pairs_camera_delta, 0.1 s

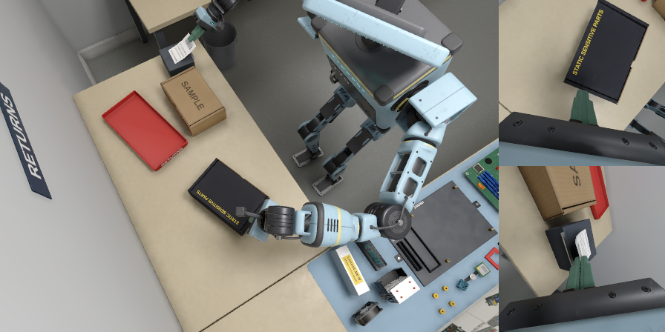R -230 -509 1275, -72 56 42, -53 -4 -85, 0. L 12 169 995, -32 15 94, 46 -84 29, 0. Base. Camera 1958, 0 -35 -94

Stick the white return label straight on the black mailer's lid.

R: position x=+1 y=+6 z=-51 rotation rx=+0.0 ry=-0.7 rz=-1.9 grip=-1 | L: position x=+1 y=+0 z=-1 rotation rx=+0.0 ry=-0.1 rz=+0.0 | base forward=+0 left=+0 turn_left=+0.0
